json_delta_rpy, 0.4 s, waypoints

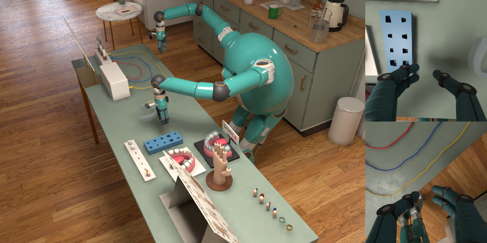R 403 -516 951, 0 -1 -100, -56 -83 0, 25, tips 0 -22 146, 12 20 147, -12 20 147. L 617 170 920, 1 0 -100, 10 -99 0, 27, tips 0 22 145, 12 -22 147, -12 -21 146. Base. Camera 946 1535 2039, -24 -74 -63, -94 34 -4

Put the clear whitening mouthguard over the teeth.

{"right": {"position": {"x": 0.1, "y": 0.3, "z": -0.1}, "thumb": {"thumb_x": 0.0, "thumb_y": 0.4, "thumb_z": 0.0}, "index": {"index_x": 0.0, "index_y": -0.6, "index_z": -0.1}, "middle": {"middle_x": 0.0, "middle_y": 0.7, "middle_z": -0.1}}, "left": {"position": {"x": -2.8, "y": -114.7, "z": -1.0}, "rotation": {"roll": -0.4, "pitch": 0.2, "yaw": 38.6}, "grip": 0.22, "thumb": {"thumb_x": 0.0, "thumb_y": 0.3, "thumb_z": 0.2}, "index": {"index_x": 0.0, "index_y": -0.4, "index_z": 0.1}, "middle": {"middle_x": 0.0, "middle_y": -0.7, "middle_z": 0.2}}, "base": {"forward": 0.1, "left": 0.2, "turn_left": 0.0}}
